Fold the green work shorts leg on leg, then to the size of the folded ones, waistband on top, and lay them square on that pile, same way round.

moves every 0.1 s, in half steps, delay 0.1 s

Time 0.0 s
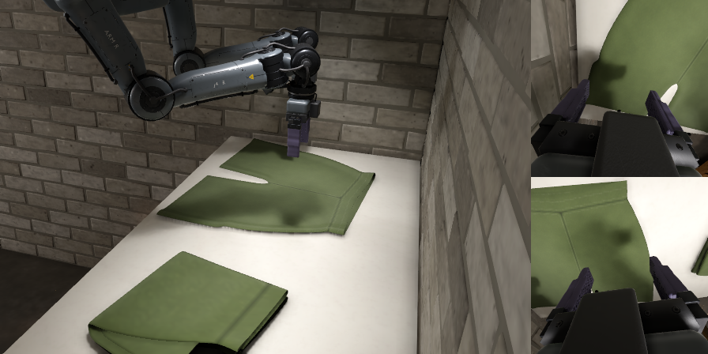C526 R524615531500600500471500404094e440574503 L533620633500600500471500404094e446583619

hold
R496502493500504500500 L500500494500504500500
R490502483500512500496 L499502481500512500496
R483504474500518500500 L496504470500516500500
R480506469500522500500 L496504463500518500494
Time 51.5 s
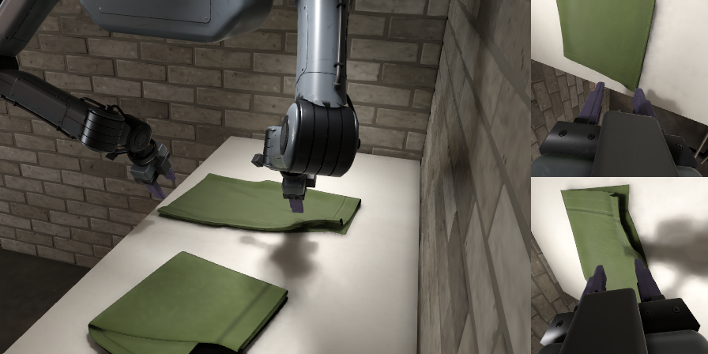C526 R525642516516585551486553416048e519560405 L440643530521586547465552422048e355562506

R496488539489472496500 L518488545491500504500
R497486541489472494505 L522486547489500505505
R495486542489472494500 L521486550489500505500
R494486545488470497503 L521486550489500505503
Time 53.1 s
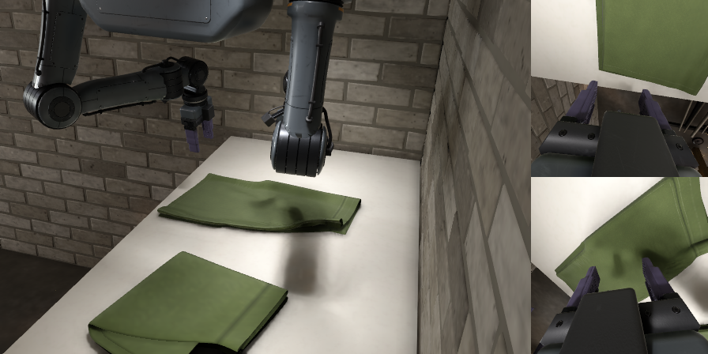C526 R521630554497598519571516431071e517582452 L459630574507598516459517410069e388579502

R499486540489472496500 L519486546489500505500
R499486536489474496500 L520486544491500504500
R496486535489476496500 L519486542493500503500
R498488534489476496504 L518486540493500503504
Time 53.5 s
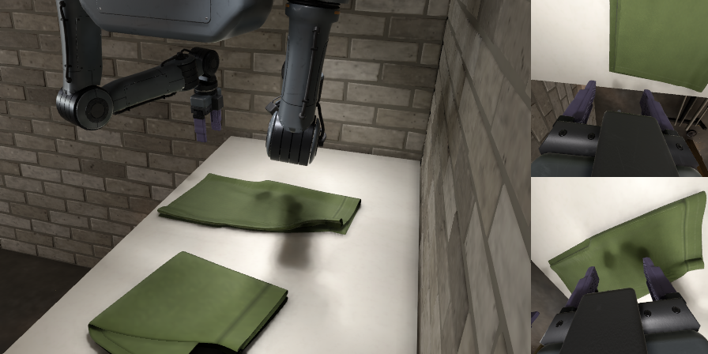C526 R521626562497599510584508446074e515583466 L464627584504600508459509409074e403583510

R501488530489478496500 L515488537491500504500
R500488529491480495500 L513490534493500503500
R498490525494482496500 L513490529495500504500
R499492522495484498500 L512492525495500504500
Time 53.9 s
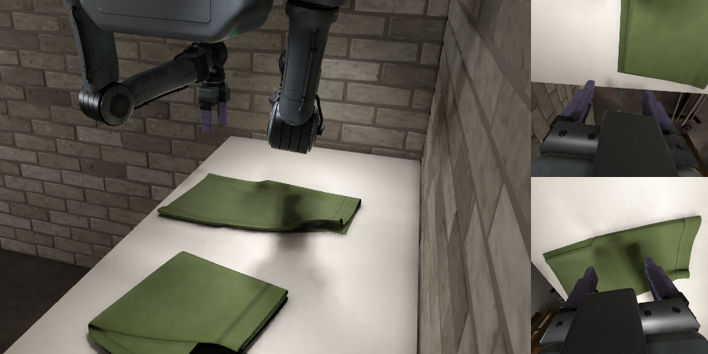C526 R521624569499600503592502461078e516582478 L467624592501600502459503409078e412583518

R500494515496490500500 L508494518496500502500
R501498506497496499500
hold
hold
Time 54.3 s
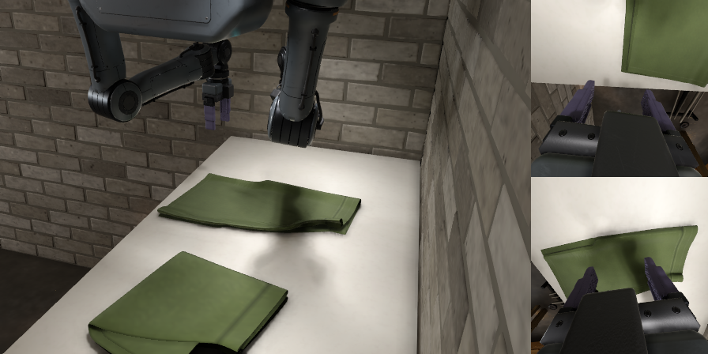C526 R521623571500600500594500467078e516581484 L468623595500600500459500409078e415583523

hold
B500501498
B499505493
B498509485
B496514478
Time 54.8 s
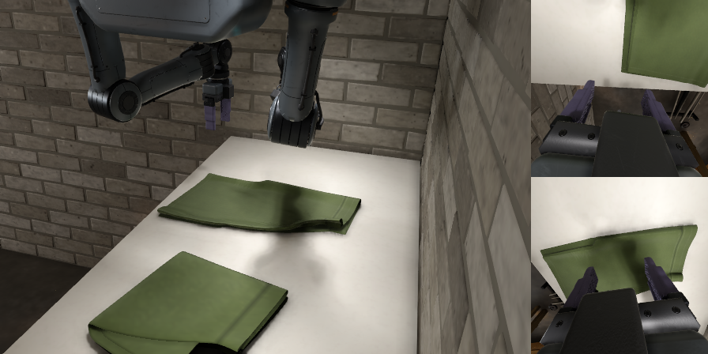C526 R521623571500600500594500466078e515581483 L469623595500600500458500409078e415583524

B494518472
L498500501 B493522466
B493525459
B492529453
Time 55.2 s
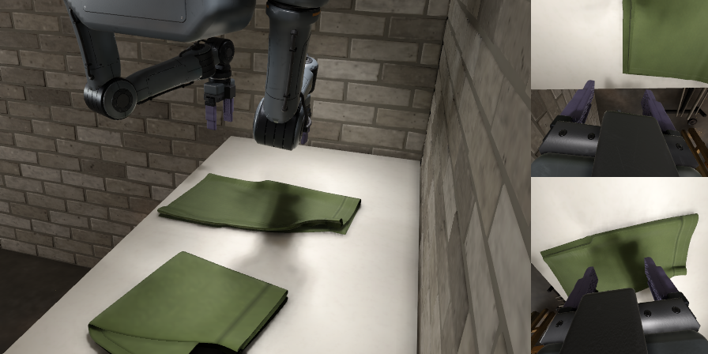C526 R520623567500600500591500458078e507581480 L470623596500600500450500413078e411583529

B491533448
B491536442
B490539437
B489542433
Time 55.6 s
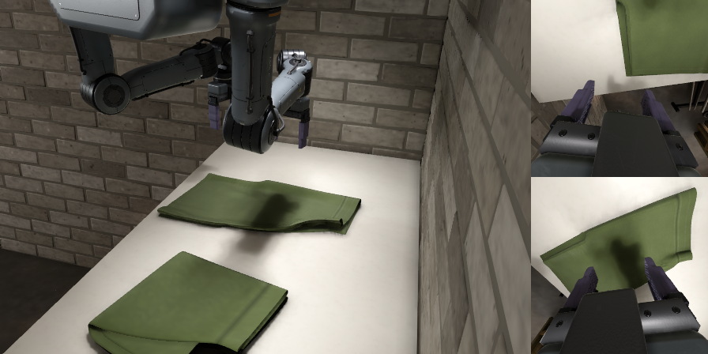C526 R519623559500600500582500442078e488581475 L475623596500600500435500424078e404583543

B489545430
B489547426
B488549423
B488550420
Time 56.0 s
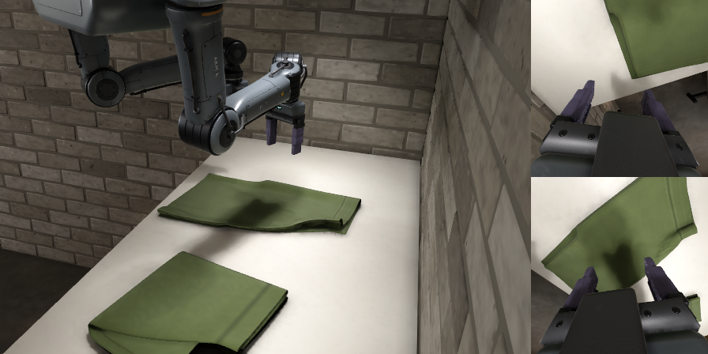C526 R515623550500600500569500428078e471581474 L479623595500600500422500437078e400583555

B488551419
B488552417
B487553417
B487553417
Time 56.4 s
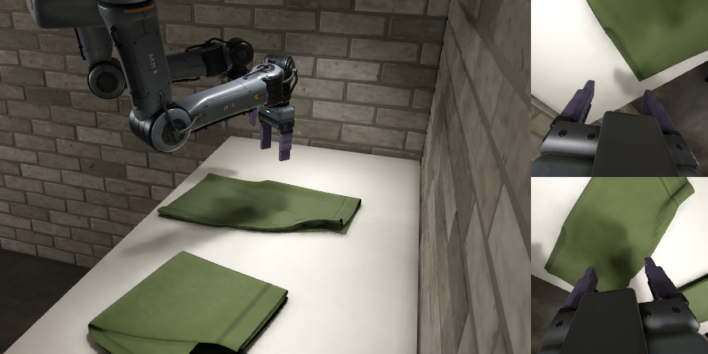C526 R509623540500600500549500413078e447581477 L485623593500600500409500458078e398583573

B488552417
B488552418
B488551419
B488549422
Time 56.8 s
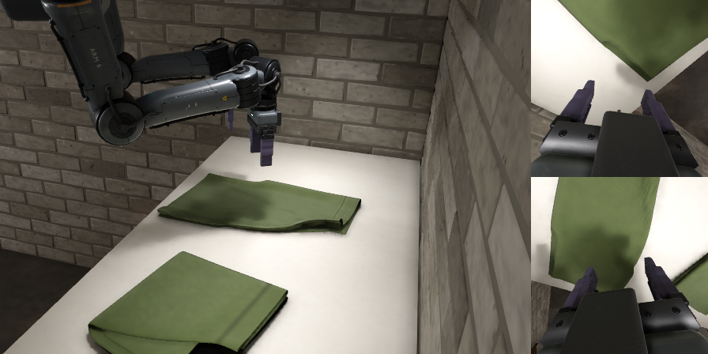C526 R499623533500600500526500403078e424581487 L490623589500600500401500483078e400583593

B488547425
B489546428
B489543431
B490540435
